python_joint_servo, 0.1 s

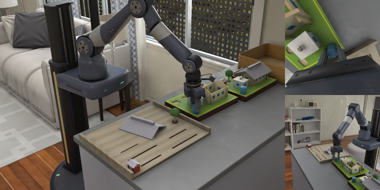R joints -12 59 70 7 47 -57, 602 130 56, 5 10 -99, 90 -44 1, 30. Torso joints 544. Base. Camera 1328 -1075 822, -59 68 -44, 77 64 -3
arm.servo_j([-0.202, 1.030, 1.219, 0.116, 0.823, -0.991])
arm.gripper.move(0.030)
torso.move(0.544)
base.move(0.000, 0.000, 0.000)

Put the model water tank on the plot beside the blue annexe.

arm.servo_j([-0.210, 1.039, 1.197, 0.078, 0.860, -0.956])
arm.gripper.move(0.020)
